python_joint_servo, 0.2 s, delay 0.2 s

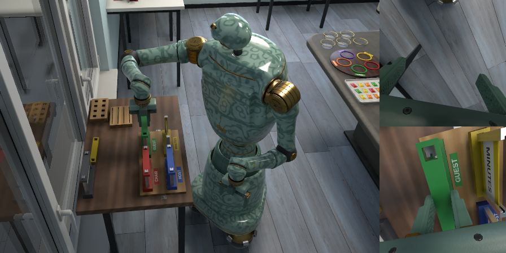R joints 87 46 -71 117 130 -127 61, 454 -195 932, 0 0 -100, -79 61 0, 25. L joints -3 9 -7 125 61 -140 76, 317 234 685, 0 0 -100, -18 98 0, 110. Torso joints 256. Base. Camera 1183 825 2029, -52 -53 -67, -72 69 2
right.servo_j([1.516, 0.802, -1.241, 2.036, 2.264, -2.220, 1.066])
right.gripper.move(0.025)
left.servo_j([-0.058, 0.159, -0.130, 2.177, 1.061, -2.440, 1.325])
left.gripper.move(0.110)
torso.move(0.256)
base.move(0.000, 0.000, 0.000)

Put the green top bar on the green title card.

right.servo_j([1.466, 0.804, -1.235, 2.031, 2.204, -2.197, 1.036])
right.gripper.move(0.001)
